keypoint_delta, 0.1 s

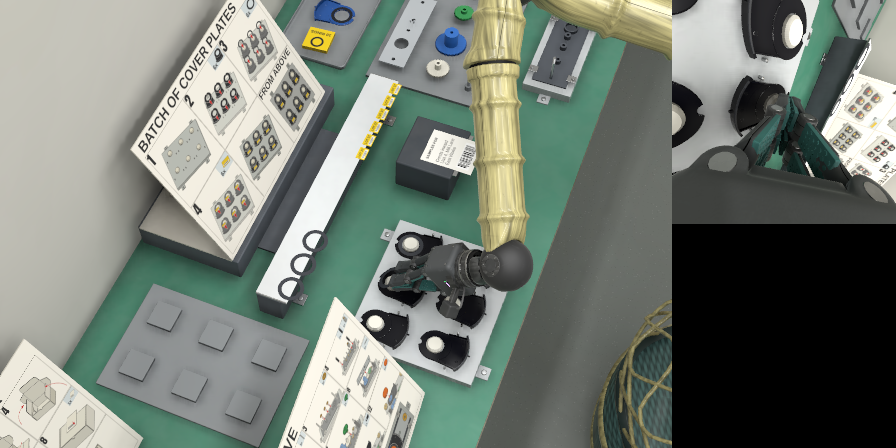R 54 1662 956, -71 64 30, -59 -77 26, 0. Base. Camera 1716, -3 84 54, 100 4 0

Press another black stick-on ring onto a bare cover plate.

R500500500504503498498496500 B500500500
